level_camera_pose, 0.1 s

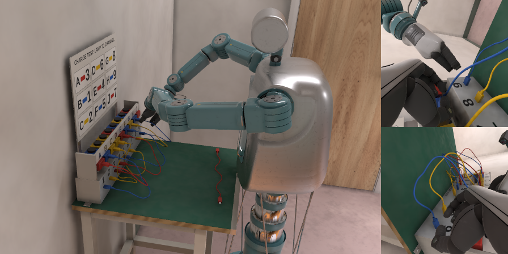R -144 752 1577, -54 84 8, -9 3 -100, 10, tips 17 29 107, 18 65 108, 6 43 74. L -181 705 1498, -57 82 9, -17 0 -99, 1, tips 14 -35 106, 19 -59 108, 6 -43 74. Base. Camera 847, 2 43 90, 100 -5 0
R464688644446584508491503400010t500500500i500500500m500500500 L455676624443582509483500401001t500500500i500500500m500500500 B500500500

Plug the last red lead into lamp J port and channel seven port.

Ri499500500 L454676624443582509483500401002t498501501m500499500
